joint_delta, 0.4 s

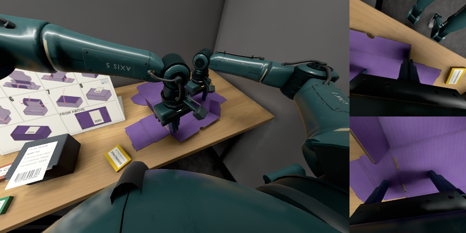R joints 84 47 -87 92 86 -89 26, 503 -246 15, 1 0 -100, -32 95 0, 108. L joints 112 -2 -105 97 -69 73 -68, 342 -90 65, 0 0 -100, -33 94 0, 2. Torso joints 321. Base. Head -16 48. Camera 103 -22 398, 65 -19 -74, -28 -96 0

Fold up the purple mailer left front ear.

R491496490498490505494501 L411555534376590556334501 B500500500
